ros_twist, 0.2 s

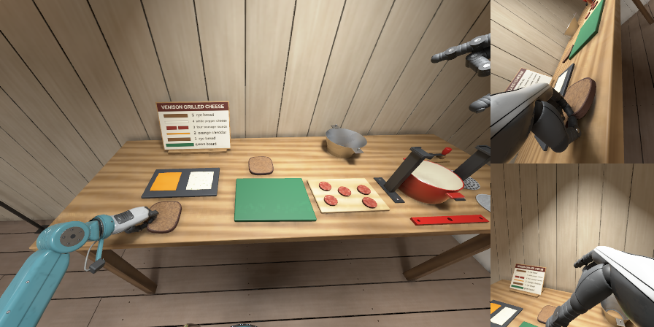R 468 -288 485, 19 75 -64, 93 8 36, 72, tips 15 -12 123, 16 105 124, 6 44 74. L 385 392 13, 30 10 -95, -80 57 -19, 0, tips 18 -42 106, 18 -57 108, 6 -44 70. Base. Camera 138 12 553, 75 10 -66, 14 -99 0

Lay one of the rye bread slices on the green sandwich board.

right_twist: {linear: {x: 0.000, y: 0.000, z: 0.000}, angular: {x: 0.00, y: 0.00, z: 0.00}}
right_gripper: {position: 0.072}
right_thumb: {thumb_x: 0.000, thumb_y: 0.000, thumb_z: 0.000}
right_index: {index_x: 0.000, index_y: 0.000, index_z: 0.000}
right_middle: {middle_x: 0.000, middle_y: 0.000, middle_z: 0.000}
left_twist: {linear: {x: 0.015, y: -0.013, z: 0.086}, angular: {x: 0.00, y: 0.00, z: 0.00}}
left_gripper: {position: 0.000}
left_thumb: {thumb_x: 0.000, thumb_y: 0.000, thumb_z: 0.000}
left_index: {index_x: 0.000, index_y: 0.000, index_z: 0.000}
left_middle: {middle_x: 0.000, middle_y: 0.000, middle_z: -0.009}
cmd_vel: {linear: {x: 0.000, y: 0.000}, angular: {z: 0.00}}
